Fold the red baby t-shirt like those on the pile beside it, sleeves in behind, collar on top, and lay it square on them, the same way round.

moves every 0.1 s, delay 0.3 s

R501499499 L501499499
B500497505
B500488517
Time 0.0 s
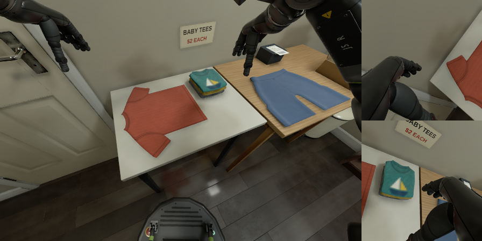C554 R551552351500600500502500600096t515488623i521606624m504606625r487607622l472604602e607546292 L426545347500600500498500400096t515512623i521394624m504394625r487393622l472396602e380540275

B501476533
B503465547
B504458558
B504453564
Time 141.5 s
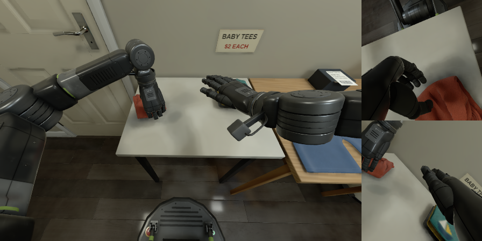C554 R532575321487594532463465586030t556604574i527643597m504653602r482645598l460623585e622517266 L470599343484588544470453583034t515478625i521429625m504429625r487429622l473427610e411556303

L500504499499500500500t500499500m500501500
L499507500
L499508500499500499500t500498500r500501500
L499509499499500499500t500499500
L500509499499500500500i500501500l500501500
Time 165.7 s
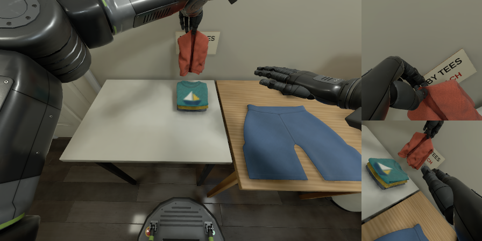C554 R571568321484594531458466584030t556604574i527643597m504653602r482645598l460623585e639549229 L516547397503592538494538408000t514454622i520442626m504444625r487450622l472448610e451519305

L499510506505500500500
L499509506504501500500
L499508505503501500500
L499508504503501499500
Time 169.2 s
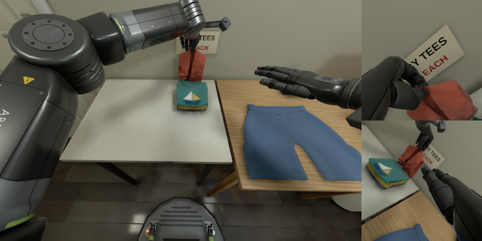C554 R571568321484594531458466584030t556604574i527643597m504653602r482645598l460623585e639549229 L516566398503596529491529405000t514454622i520442626m504444625r487450622l472448610e453527307

L499499485497500500500
L499500485497500500500
L499500485497500501500
L498501486497500501500
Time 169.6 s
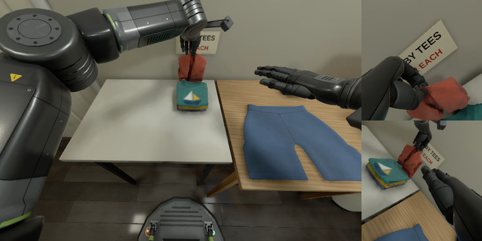C554 R571568321484594531458466584030t556604574i527643597m504653602r482645598l460623585e639549229 L516566392502597523491523403000t514454622i520442626m504444625r487450622l472448610e450526307

L499500486498500500500e497495499
L499501487e495495498
L499501486e494495498
L498502487501500500500
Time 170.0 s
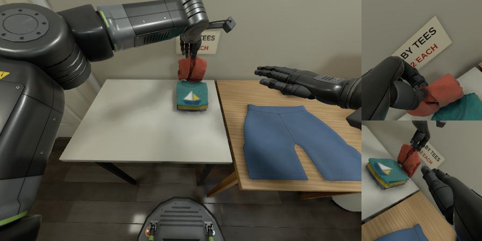C554 R571568321484594531458466584030t556604574i527643597m504653602r482645598l460623585e639549229 L516567386501598519491519402000t514454622i520442626m504444625r487450622l472448610e447524307

L498503488502500500500
L499502489502500500500
L499502488502500500500
L499502489
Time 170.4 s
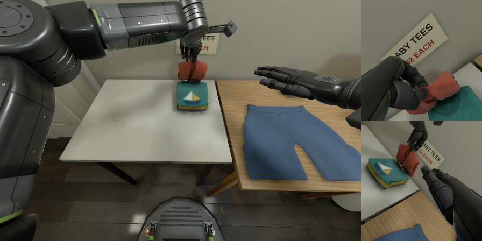C554 R571568321484594531458466584030t556604574i527643597m504653602r482645598l460623585e639549229 L516568380502598519491519402000t514454622i520442626m504444625r487450622l472448610e444522306

L499503490501500499500
L499502492501500499500
L499502492501500500500
L499502493
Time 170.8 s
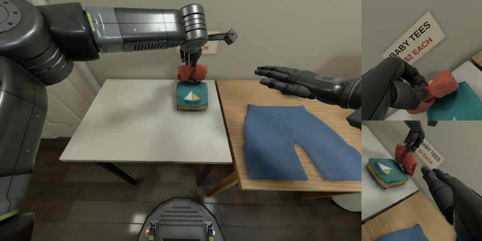C554 R571568321484594531458466584030t556604574i527643597m504653602r482645598l460623585e639549229 L516570376502598522491522403000t514454622i520442626m504444625r487450622l472448610e441521306

L499501494501500500500
L499500496
hold
hold
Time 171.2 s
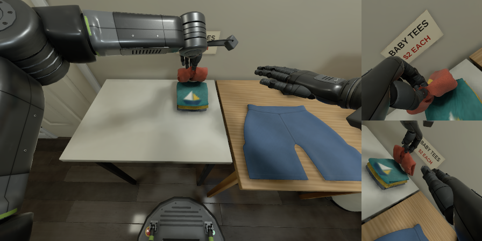C554 R571568321484594531458466584030t556604574i527643597m504653602r482645598l460623585e639549229 L516571373502597523491523403000t514454622i520442626m504444625r487450622l472448610e440521305

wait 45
L499500497501500500500
L499501495502500500500
L499501493503500499500e499497499
L499502492503500499500e499496498
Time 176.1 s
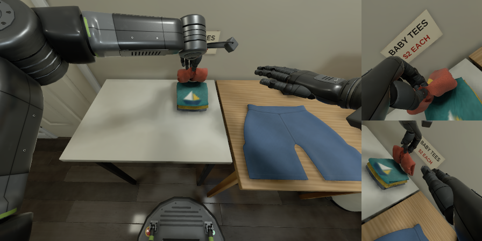C554 R571568321484594531458466584030t556604574i527643597m504653602r482645598l460623585e639549229 L516572372502597524491524403000t514454622i520442626m504444625r487450622l472448610e439521305

L499503491503500500500
L499504491503500500500
L498503490503500500500
L498504490503500500500
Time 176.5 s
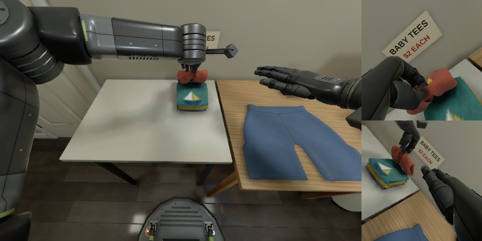C554 R571568321484594531458466584030t556604574i527643597m504653602r482645598l460623585e639549229 L516573370503596528491528404000t514454622i520442626m504444625r487450622l472448610e438520305

L498505490504499499500
L499506489504499499500
L499507489505500500500
L499507489505500500500
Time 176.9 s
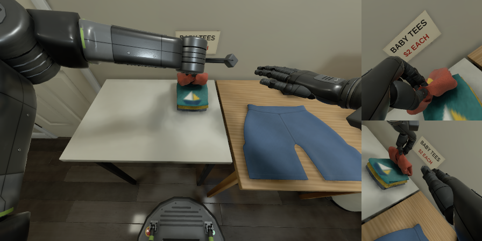C554 R571568321484594531458466584030t556604574i527643597m504653602r482645598l460623585e639549229 L516575366503595533491533406000t514454622i520442626m504444625r487450622l472448610e437520305

L499507489505500500500
L499507488506500500500
L499508488507500499500
L499508489507500499500e504502501
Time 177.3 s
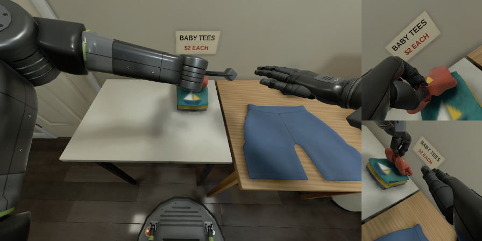C554 R571568321484594531458466584030t556604574i527643597m504653602r482645598l460623585e639549229 L516578362503592539492539408000t514454622i520442626m504444625r487450622l472448610e437521305

L499509490507500499500
L499508490507500500500
L499510490506500500500
L499508491506500499500
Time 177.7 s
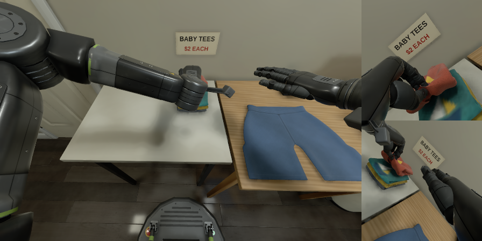C553 R571568322484594531458466584030t556604574i527643597m504653602r482645598l460623585e639550229 L516583359504587548492549413000t514454622i520441626m504444625r487450622l472448610e437524306

L499508491506500499500
L499507491506500500500e504512504
L499507492506500500500e502517505
L499507493505500499500e500519505
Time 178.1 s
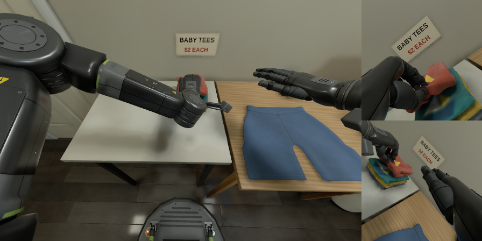C553 R571569322484594531458466584030t556604574i527643597m504653602r482645598l460623585e639549229 L515587356505582556493557418000t514454622i520441626m504444625r487450622l472448610e439527308

L499505494505500499500e502515503
L499505494504500500500e501514503
L499504494504500500500e500515503
L499504495e500514502
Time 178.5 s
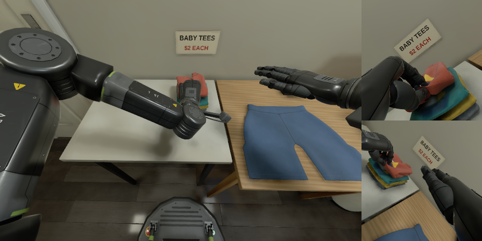C554 R571568321484594531458466584030t556604574i527643597m504653602r482645598l460623585e639549229 L515589352506578563493563423000t514454622i520441626m504444625r487450622l472448610e440532309

L499501498502500499500
hold
hold
L499498499
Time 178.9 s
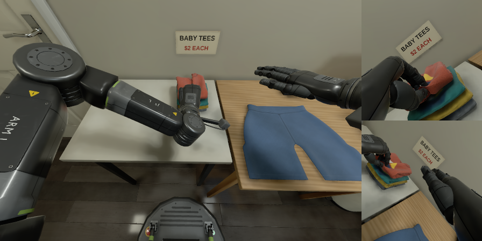C554 R571568321484594531458466584030t556604574i527643597m504653602r482645598l460623585e639550229 L516591351506575566493566426000t514454622i520441626m504444625r487450622l472448610e440538310

hold
L499499498
L499500498502500500500
L499500496503499500500
L500501495504499500500
L500501494504499500500
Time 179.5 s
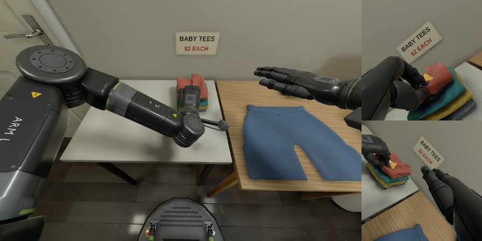C554 R571568321484594531458466584030t556604574i527643597m504653602r482645598l460623585e639549229 L515592351506574567494567426000t514454622i520441626m504444625r487450622l472448610e440539310

L500502494504499499500
L499502494505499499500
L499502494505499500500
L500501494505499500500e505512501
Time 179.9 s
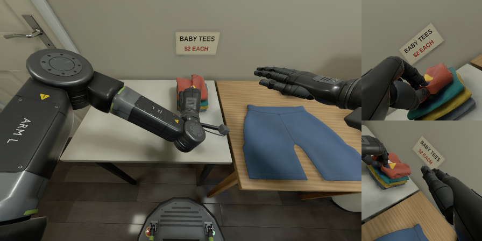C554 R571568321484594531458466584030t556604574i527643597m504653602r482645598l460623585e639549229 L516592349505570571495571430000t514454622i520441626m504444625r487450622l472448610e442541311

L500501494505499500500e503515501
L499501495504499499500e501514501
L499501496503500499500e499511501
L499500497502500500500e500510500
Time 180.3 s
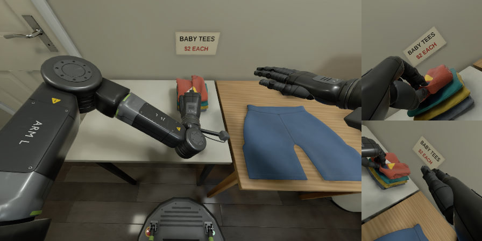C554 R571568321484594531458466584030t556604574i527643597m504653602r482645598l460623585e639549229 L516593347505565576496576435000t514454622i520441626m504444625r487450622l472448610e444544311

hold
hold
hold
hold
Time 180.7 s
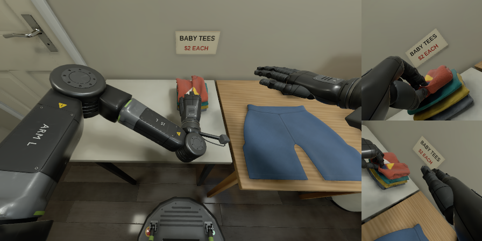C554 R571568321484594531458466584030t556604574i527643597m504653602r482645598l460623585e639549229 L516593346504562578496579438000t514454622i520441626m504444625r487450622l472448610e444549311

Lt506471483i499525489
Lt503482491i500518493m501507497r500497500l500497500e499505500
Lt501501500i500507497m500501499r500494500l500495500
Lt499510503i498501499m500498500r500493500l500493500
Lt499511503
Lt500510502r500497500
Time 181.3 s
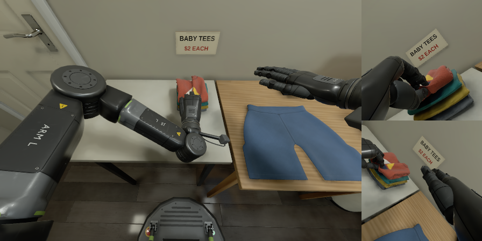C554 R571568321484594531458466584030t556604574i527643597m504653602r482645598l460623585e639549229 L516593346504562579496579438000t516454622i523442626m504444625r487449622l472447610e443550311

Lt500507501i500497500m500497501r500496500l500496500e499503500
L499499499t500503500m500498500r500497500e498509499
Lm500498500e498509499
L499498499t500499500
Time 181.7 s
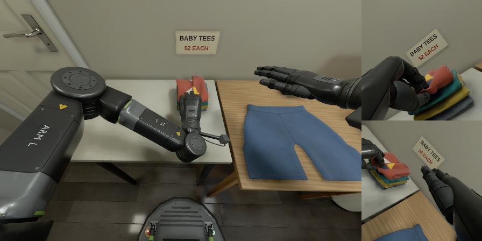C554 R571568321484594531458466584030t556604574i527643597m504653602r482645598l460623585e639549229 L516593346504562578496579438007t515464625i521443625m504442625r487442622l472441610e443550311

Lt500501500i500498500m500497500r500497500l501498500
Li500498500e499505500
Lr500498500
L499499498
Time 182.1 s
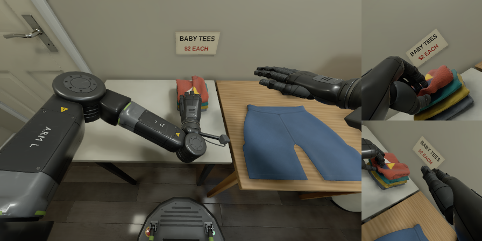C554 R571568321484594531458466584030t556604574i527643597m504653602r482645598l460623585e639549229 L516593346504562578497579438012t515467625i521440625m504440625r487440622l472437610e442553311

Lt500503500i500497500m500498500r500498500l500497500
hold
L499498499m500498500
hold
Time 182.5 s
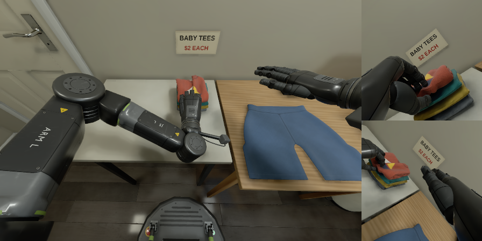C554 R571568321484594531458466584030t556604574i527643597m504653602r482645598l460623585e639549229 L516593345504562578496578438016t515468625i521438625m504437625r487437622l473436610e441554311

Lt500503500i500498500m500497500r500497500l500497500
Li500498500
hold
hold
L499498499t501502500i500497500m500498500r500498500l500498500
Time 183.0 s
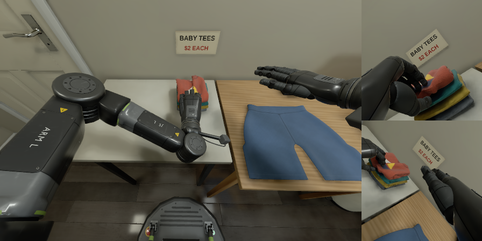C554 R571568321484594531458466584030t556604574i527643597m504653602r482645598l460623585e639549229 L516593345504562578496579438021t515471625i521435625m504435625r487435622l473432610e441554311

hold
Lm500498500
Lt500501500
L499498498t500502500i500499500m500498500r500498500l500498500
L500495496
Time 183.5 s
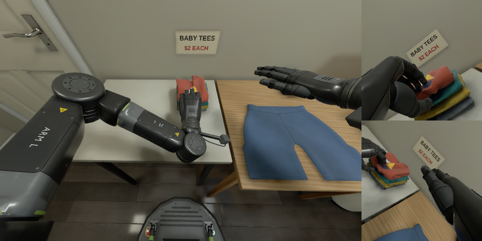C554 R571568321484594531458466584030t556604574i527643597m504653602r482645598l460623585e639549229 L516592345504562578496579438028t515475625i521431625m504432625r487431622l473429610e441554311

L500493495499501500500t500503500i500497500m500497500r500497500l500497500
L499491494497502500500i500498500m500498500
L498490494496502500500t500503500i500497500m500497500r500497500l500497500
L498489494497501500500t500503500i500498500
L498488494496503501500t500503500i500497500m500498500r500498500l500497500
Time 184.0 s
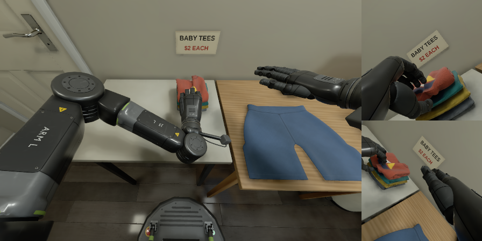C554 R571568321484594531458466584030t556604574i527643597m504653602r482645598l460623585e639549229 L516591344505562578496578438033t515477625i521430625m504429625r487429622l473427610e441553311

L498487495495506501500
L496487496494508501500m500499500r500499500
L495487497494509502500
L494487498494509502500t500501500m500499500r500499500
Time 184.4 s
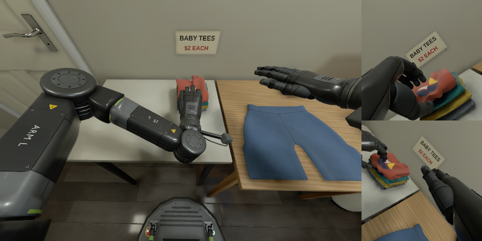C554 R571568321484594531458466584030t556604574i527643597m504653602r482645598l460623585e639549229 L516587342507567574493574434039t515480625i521426625m504426625r487426622l473424610e438550311

L494486498494509502500e476482493
L493487499494510502500t500501500i500499500m500499500r500499500l500499500e476482491
L493487499494510501500e475484490
L492488500494509501500t500501500m500499500r500499500
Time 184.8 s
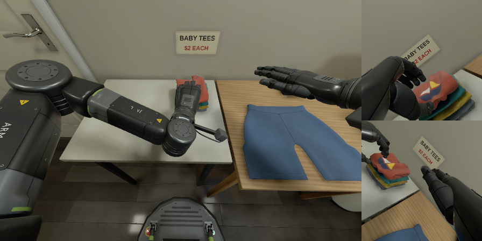C554 R571568321484594531458466584030t556604574i527643597m504653602r482645598l460623585e639549229 L514582340514573567483568429041t515481625i521425625m504425625r487425622l473422610e429544309

L492488501495509501500
L492490501495508501500t500501500i500499500l500499500
L493491501495507501500
L493492502496506501500
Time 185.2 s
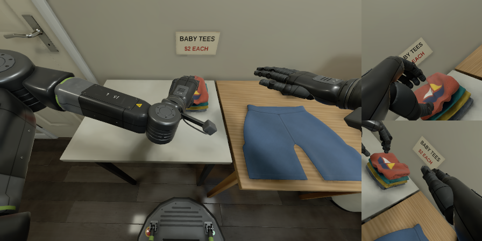C554 R571568321484594531458466584030t556604574i527643597m504653602r482645598l460623585e639549229 L512578340520579557471561426043t515482625i521424625m504424625r487424622l473422610e418538305

L494492502497505501500
L495494501497504501500
hold
hold
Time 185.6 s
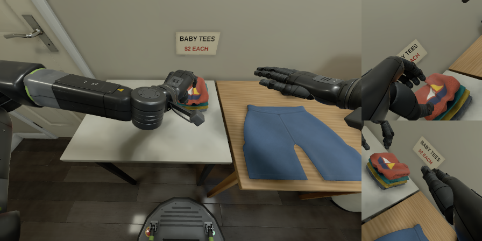C554 R571568321484594531458466584030t556604574i527643597m504653602r482645598l460623585e639549229 L510575341524583549462555426044t515483625i521423625m504424625r487423622l473421610e410534301

hold
hold
L499498501500502500500
L498498504499505501500
L498498507498506502500
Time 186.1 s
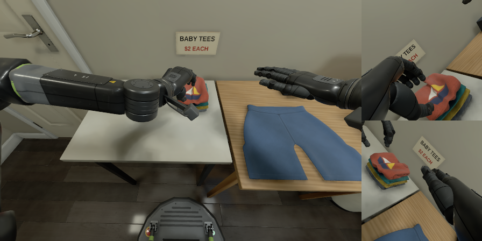C554 R571568321484594531458466584030t556604574i527643597m504653602r482645598l460623585e639549229 L509573341525585546459553426044t515483625i521423625m504424625r487423622l473421610e407533300

L498497508497507503500
L499497508497508503500
L499497509497509503500e498487495
L499498511496510503500
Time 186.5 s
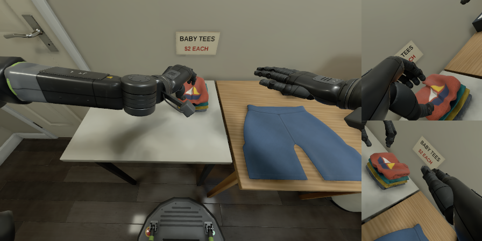C554 R571568321484594531458466584030t556604574i527643597m504653602r482645598l460623585e640549229 L509573343526586543454551427044t515483625i521423625m504424625r487423622l473421610e406532298

L499497511496511503500i500501500l500501500
L500497512496511504500
L500497512496511504500
L500497511496511504500
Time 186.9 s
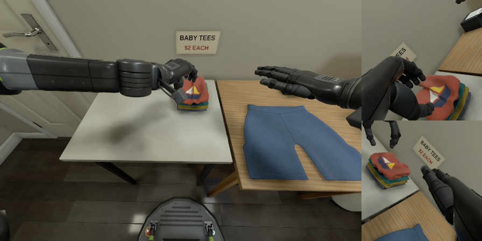C554 R571568321484594531458466584030t556604574i527643597m504653602r482645598l460623585e640549229 L509572347527590535442544432044t515483625i521423625m504424625r487423622l473421610e405526296

L499498511497510503500
L499498512497509503500t500499500m500501500r500501500e512489501
L500498513497509503500
L501498512496511504500t500498500i500501500
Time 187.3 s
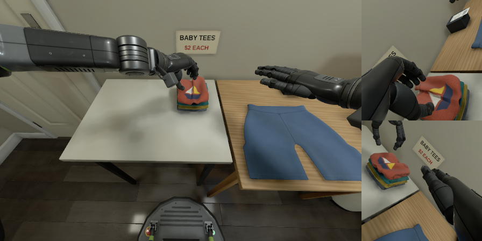C554 R571567321484594531458466584030t556604574i527643597m504653602r482645598l460623585e640549229 L509572352527593525429536440044t515483625i521424625m504424625r487423622l473422610e409517294

L500500513496512505500t500499500
L500499514497513505500
L502500513498513505500
L502500513499513506500l500501500
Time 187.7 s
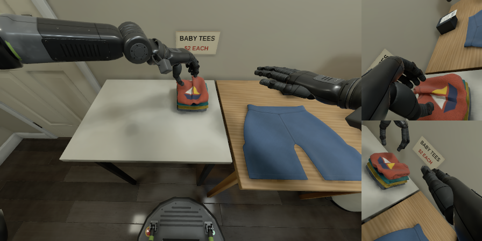C554 R571568321484594531458466584030t556604574i527643597m504653602r482645598l460623585e639549229 L509572358525595517419530449043t515482625i521424625m504425625r487424622l473422610e412520298

L502502513499513506500
L501502513499512506500
L501503513499511506500
L502503512499511505500m500501500
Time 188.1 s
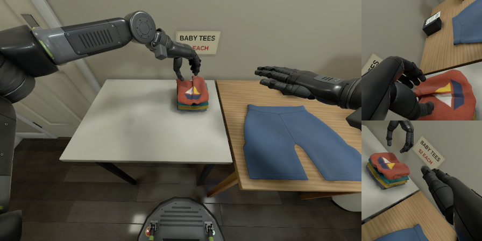C554 R571568321484594531458466584030t556604574i527643597m504653602r482645598l460623585e640550229 L510572363519598509409521464042t515481625i521425625m504425625r487424622l473422610e418531304

L502504511499510505500
L501504511499510505500
L501503510499509504500
L501503508499507504500
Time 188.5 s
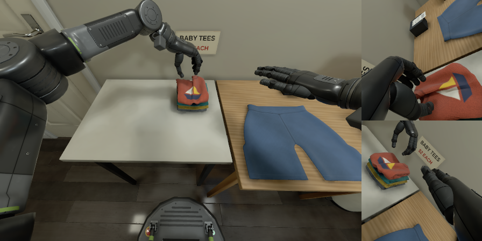C554 R571568321485594531458466584030t556604574i527643597m504653602r482645598l460623585e639549229 L511574369512599504403512481042t515481625i521425625m504425625r487424622l472423610e429535308

L501502506500506503500
L501501505500505502500
L500500502500503502500
L499499500500501501500
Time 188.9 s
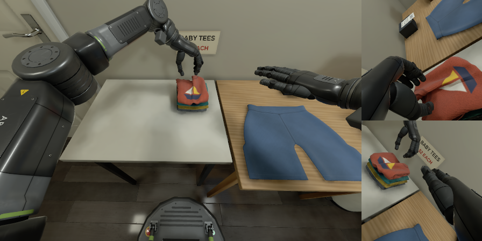C554 R571568321485594531458466584030t556604574i527643597m504653602r482645598l460623585e639549229 L511576373506600501400506493041t515481625i521425625m504426625r487424622l472423610e443537310

hold
hold
L500501498m500499500
L501504499t500501500i500499500m500498500r500499500l500499500
